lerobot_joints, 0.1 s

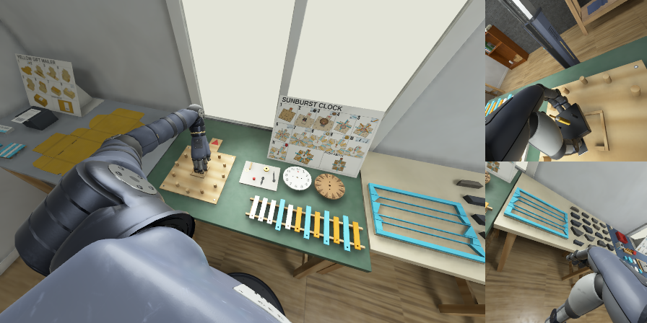R joints -34 47 50 125 64 -78 0, 351 -481 242, 0 0 -100, 100 0 0, 96, tips 15 -12 123, 21 106 124, 4 106 125, -13 107 122, -28 104 102. L joints 22 59 -27 65 87 -107 -141, 368 499 68, 0 0 -100, 69 73 0, 51, tips 16 -13 124, 24 -78 126, 7 -78 125, -10 -43 56, -22 -42 51. Torso joints 789. Base. Head 39 52. Camera 109 48 704, 48 39 -78, 63 -78 0
{"right_j1.pos": -33.7, "right_j2.pos": 46.9, "right_j3.pos": 50.3, "right_j4.pos": 125.5, "right_j5.pos": 64.2, "right_j6.pos": -77.9, "right_j7.pos": -0.3, "right_grip.pos": 100, "right_thumb_x.pos": 15.0, "right_thumb_y.pos": -12.1, "right_thumb_z.pos": 123.0, "right_index_x.pos": 21.1, "right_index_y.pos": 105.7, "right_index_z.pos": 124.2, "right_middle_x.pos": 4.0, "right_middle_y.pos": 106.4, "right_middle_z.pos": 125.3, "right_ring_x.pos": -12.5, "right_ring_y.pos": 106.8, "right_ring_z.pos": 121.6, "right_little_x.pos": -28.2, "right_little_y.pos": 104.4, "right_little_z.pos": 102.2, "left_j1.pos": 22.3, "left_j2.pos": 58.5, "left_j3.pos": -26.6, "left_j4.pos": 65.0, "left_j5.pos": 86.7, "left_j6.pos": -106.7, "left_j7.pos": -141.4, "left_grip.pos": 53, "left_thumb_x.pos": 15.8, "left_thumb_y.pos": -12.7, "left_thumb_z.pos": 124.1, "left_index_x.pos": 23.7, "left_index_y.pos": -78.4, "left_index_z.pos": 125.6, "left_middle_x.pos": 6.5, "left_middle_y.pos": -78.3, "left_middle_z.pos": 125.5, "left_ring_x.pos": -10.1, "left_ring_y.pos": -43.2, "left_ring_z.pos": 55.6, "left_little_x.pos": -22.1, "left_little_y.pos": -42.1, "left_little_z.pos": 50.5, "t1.pos": 789.1, "forward.pos": 0.0, "left.pos": 0.0, "turn_left.pos": 0.0, "pan.pos": 39.1, "tilt.pos": 51.5}

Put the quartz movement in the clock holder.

{"right_j1.pos": -33.7, "right_j2.pos": 47.0, "right_j3.pos": 50.5, "right_j4.pos": 125.5, "right_j5.pos": 64.4, "right_j6.pos": -78.0, "right_j7.pos": -0.2, "right_grip.pos": 100, "right_thumb_x.pos": 14.9, "right_thumb_y.pos": -12.0, "right_thumb_z.pos": 123.1, "right_index_x.pos": 21.1, "right_index_y.pos": 105.6, "right_index_z.pos": 124.2, "right_middle_x.pos": 3.9, "right_middle_y.pos": 106.3, "right_middle_z.pos": 125.3, "right_ring_x.pos": -12.6, "right_ring_y.pos": 106.7, "right_ring_z.pos": 121.6, "right_little_x.pos": -28.2, "right_little_y.pos": 104.3, "right_little_z.pos": 102.2, "left_j1.pos": 29.9, "left_j2.pos": 59.4, "left_j3.pos": -40.1, "left_j4.pos": 64.1, "left_j5.pos": 82.6, "left_j6.pos": -107.8, "left_j7.pos": -156.1, "left_grip.pos": 38, "left_thumb_x.pos": 17.2, "left_thumb_y.pos": -33.9, "left_thumb_z.pos": 120.4, "left_index_x.pos": 22.6, "left_index_y.pos": -67.4, "left_index_z.pos": 124.2, "left_middle_x.pos": 6.0, "left_middle_y.pos": -66.4, "left_middle_z.pos": 122.4, "left_ring_x.pos": -10.2, "left_ring_y.pos": -43.4, "left_ring_z.pos": 55.5, "left_little_x.pos": -21.4, "left_little_y.pos": -41.3, "left_little_z.pos": 50.9, "t1.pos": 788.1, "forward.pos": 0.0, "left.pos": 0.0, "turn_left.pos": 0.0, "pan.pos": 39.1, "tilt.pos": 51.5}
